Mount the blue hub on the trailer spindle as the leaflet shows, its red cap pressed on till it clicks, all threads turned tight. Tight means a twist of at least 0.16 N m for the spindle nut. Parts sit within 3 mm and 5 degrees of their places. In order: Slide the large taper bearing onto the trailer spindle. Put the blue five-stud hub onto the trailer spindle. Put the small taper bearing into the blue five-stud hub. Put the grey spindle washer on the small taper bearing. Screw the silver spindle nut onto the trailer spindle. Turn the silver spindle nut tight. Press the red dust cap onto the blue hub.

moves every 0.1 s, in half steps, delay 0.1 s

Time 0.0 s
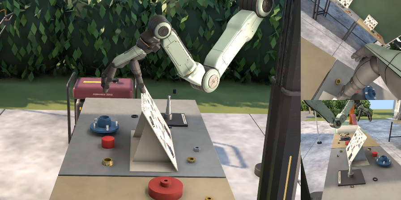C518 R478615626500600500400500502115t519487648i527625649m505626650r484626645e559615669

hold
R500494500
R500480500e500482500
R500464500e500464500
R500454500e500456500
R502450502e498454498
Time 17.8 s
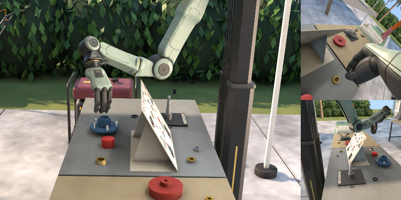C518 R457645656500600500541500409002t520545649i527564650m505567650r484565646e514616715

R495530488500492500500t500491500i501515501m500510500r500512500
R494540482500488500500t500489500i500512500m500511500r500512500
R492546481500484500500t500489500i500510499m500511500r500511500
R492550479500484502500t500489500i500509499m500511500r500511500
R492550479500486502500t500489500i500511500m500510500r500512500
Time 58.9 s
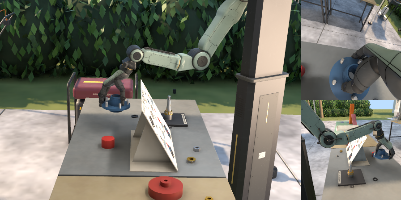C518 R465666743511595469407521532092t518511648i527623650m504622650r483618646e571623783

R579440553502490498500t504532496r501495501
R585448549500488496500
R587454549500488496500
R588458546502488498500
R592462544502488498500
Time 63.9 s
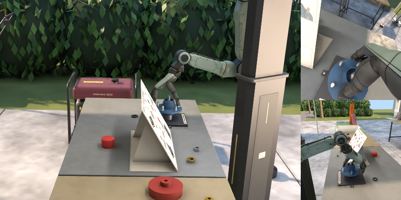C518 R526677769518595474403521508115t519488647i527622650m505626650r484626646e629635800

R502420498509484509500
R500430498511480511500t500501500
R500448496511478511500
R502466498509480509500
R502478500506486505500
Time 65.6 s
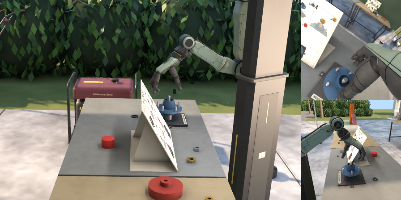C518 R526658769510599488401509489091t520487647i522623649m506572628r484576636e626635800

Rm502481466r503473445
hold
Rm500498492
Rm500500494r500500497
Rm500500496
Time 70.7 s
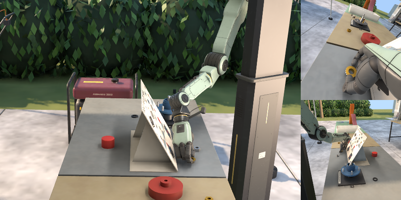C518 R549700652528596493476500403019t522529629i523582630m508552590r487548580e584619753

Rt500499500i500499500
Rt500500499i500498499m500500499r500500499
Rt501503499i501496498m500500496r500500497
Rt501505499i501495498r500500496
Rm500500496
Rt500506498i501493498m500500496r500500497
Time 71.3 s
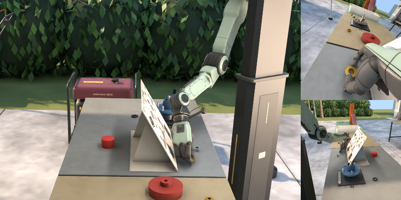C518 R549700652528596493476500403018t523529629i523580631m508553586r487549576e584619753

R500500500m500500496r500500497
Rm500500496r500500497
Rm500500496r500501497
R500498500
R500486500m500500497r500501497
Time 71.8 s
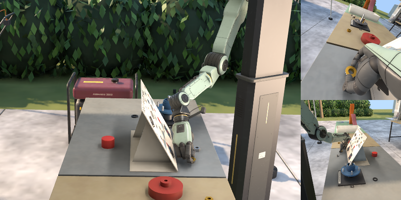C518 R549700653528596493476500403018t523529630i523580631m508553579r487549572e584619753

R500470502
R498454518500504500500t499506497m500501498r500501497
R495444537500506500500
R492440551500508500500
R492444565500510500500
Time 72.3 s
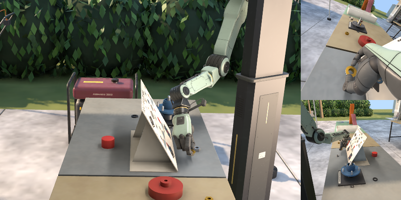C518 R548688658527596491472499404018t522530629i523581631m508554576r486551568e589625762

R488448575500510498500
R487446583502512498500
R486446590502512498500
R484452596502514498500
R484458598502514498500
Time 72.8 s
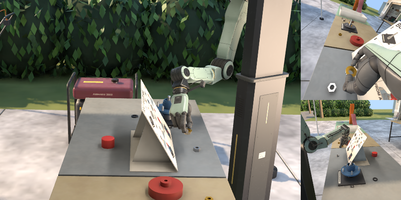C518 R545673680526596487461499408018t522530629i523581631m508554576r486551568e598632779

R485462600502514500500
R483466600502514500500
R483470602502514498500
R483474604502514498500
R483476604502514498500
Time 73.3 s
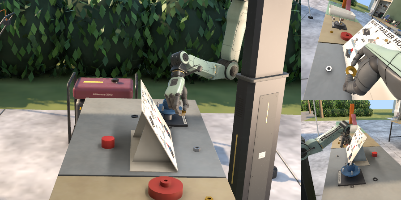C518 R540664708524596484448498414018t522530629i523581631m508554576r486551568e608635792

R483478604502514500500
R483484604502514500500
R483488606502514498500
R483490606502514498500
R483496608502512500500
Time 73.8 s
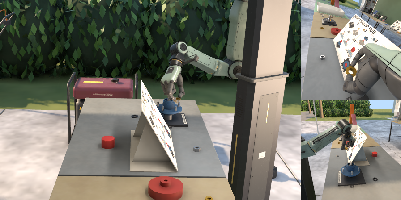C518 R536658736522595480437498423018t522530629i523581631m508554576r486551568e617636798

R481504606502512500500
R481508604502512500500
R483514600504510500500
R487518583504510498500
R491522555502510498500
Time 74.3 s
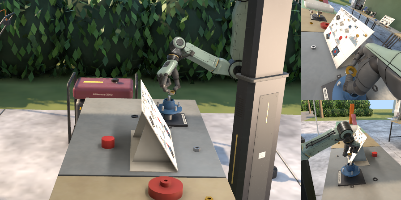C518 R532660764520595478428498430018t522530629i523581631m508554576r486551568e620636798

R494520529502506500500
R499512510
hold
hold
hold
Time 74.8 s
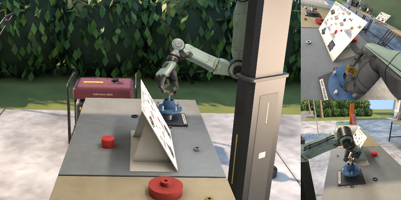C518 R531663770519596477426499433018t522530629i523581631m508554576r486551568e621636797

R498508502
R498518502498500500500
R498524500
R500528500
R500528500
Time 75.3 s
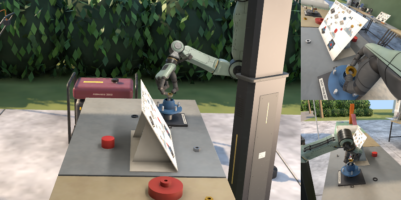C518 R530668770519595477426499433018t522530629i523581631m508554576r486551568e622636797

R500526500
R500520500
R500514500
R500508500
hold
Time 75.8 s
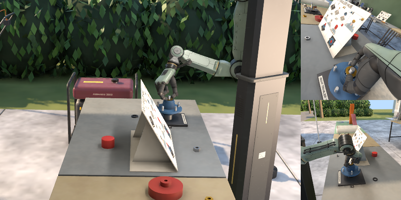C518 R530673770519595477426499433018t522530629i523581631m508554576r486551568e623636797

hold
R500500500t500502499i501496498r500501500
R500498500t500500501i500499500r500500499
Rt500499500i500501500r500499500
R500494500r500499500
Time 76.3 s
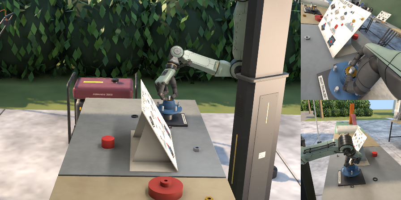C518 R530673770519595477426499433019t522530630i523581632m508554576r486551567e623636797

R500478500t500498500i500502500
R498464500500502504500t500497500i499504500m500499503r500500503
R492462503503504512500t500495500i499506499m500499507r500499506
R484466505508504521500t500497499m500500507r500500508
R480484506510506527500i500502499m500500507r500499507
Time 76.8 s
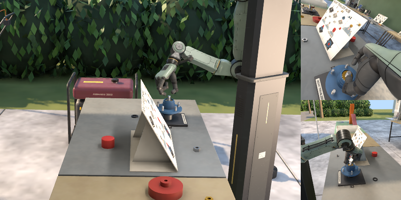C518 R528665771510597479424494435026t522525629i522587631m508553583r487549573e624635797

R476502506511508529500m500500506r500499506
R468510507511510531500m500500505
R459514510508512527500
R443522517503514512500r500500501
R427530520495514494500
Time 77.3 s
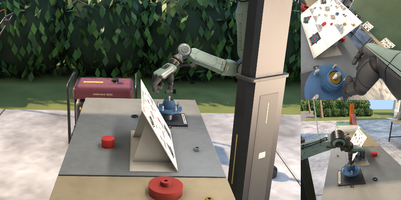C518 R517668774487598488421482442026t522525628i522588630m508553589r487548579e629635797

R427530520490514481500
R435526518490512475500
R439524517488510473500
R437528520488508473500
R430538522492506479500
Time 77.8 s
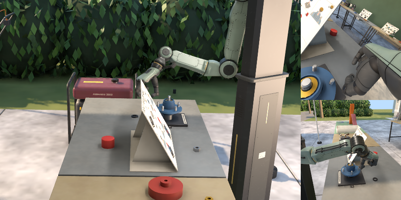C518 R499676779508597477413495451026t522525628i522588630m508553589r487548580e603635800

R424548523495504486500
R437560518497502494500
R459566510500502500500
R482554504
R496536502
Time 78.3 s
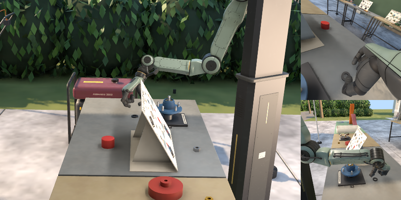C518 R485691783515595474412501453026t522525628i522588630m508553589r487548580e586631803

R502520502
hold
hold
hold
R501516494
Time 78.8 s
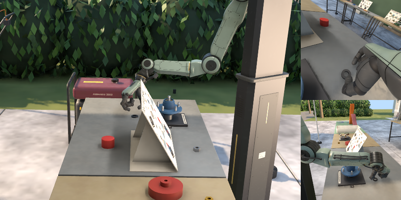C518 R485694783514596474411500453026t522525628i522588630m508553589r487548580e586631803

R503534490
R505538490
R505532492
R503518494
R502506498
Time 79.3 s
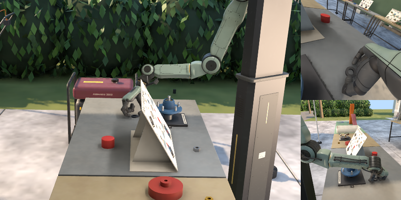C518 R486702781514596474412500453026t522525628i522588630m508553589r487548580e586631802

hold
Rt500502500i500498500
Rt500505500i500495500
hold
Rt500504500i501495500
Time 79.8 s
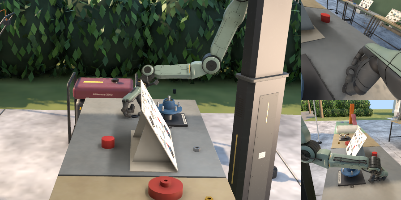C518 R486702781513596474411500453020t522529628i523583630m508553589r487548580e586631802

Ri501495500
Rt500502500i501495500
Rt500502500i500495500
Ri499500500
Rt500501499i500498499r500500499
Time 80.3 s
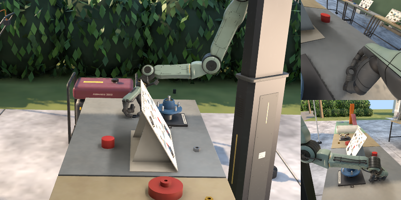C518 R486702781513596474411500453016t522531629i523578631m508553589r487548580e586631802

Rt501503499i501496498m500500497r500500497
Rt500504498i501494497m500500496r500500496
Rr500500496
Rt499505498i501492497m500500496r500500497
Rm500500496r500500497
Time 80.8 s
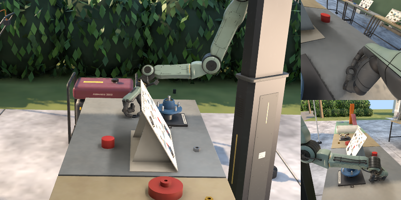C518 R486702781513596474411500453015t523532629i523579631m508553585r487548575e586631802

Rm500500496r500500497
R500498500m500500496r500501497
R500488500m500500496r500501497
R502472500500498500500
R508454497m500501497r500501497
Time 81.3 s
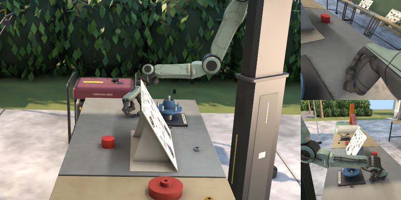C518 R486699781514596474412500453015t523532629i523579631m508553578r487549570e587631802

R516438497500498500500
R532426493500496500500
R547422488500494500500m500500499r500502499
R557422485500494498500
R563428484500492498500
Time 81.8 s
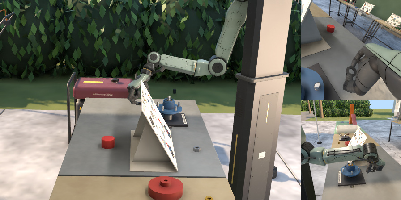C518 R496679778513596475413499450016t523532629i523579631m508554576r487552567e597634800

R571436484500490498500
R577444481498490498500
R582452479498490496500
R586460478500490496500
R584476479500490498500
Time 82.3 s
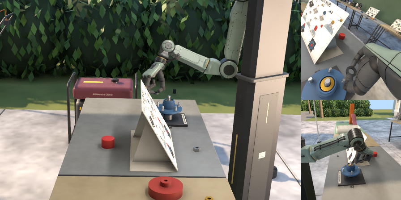C518 R517664773515596477418500443015t523532629i523579631m508554576r487552567e613636798

R579492481498490498500
R557508487
R530518493500496498500
R510514497
R502504498500498498500
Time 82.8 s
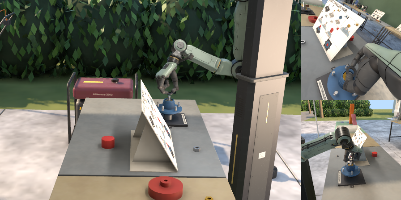C518 R530665770517596477421500439015t523532629i523579631m508554576r487552567e624635797

R500500500
hold
hold
hold
R500510500
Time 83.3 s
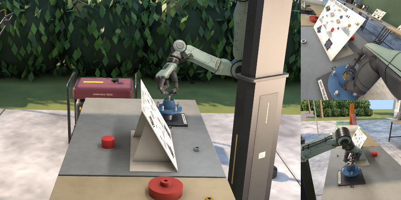C518 R530665770518596477421500439015t523532629i523579631m508554576r487552567e624635797

R500522500
R500528502
R500530502
R500526500
R500516500
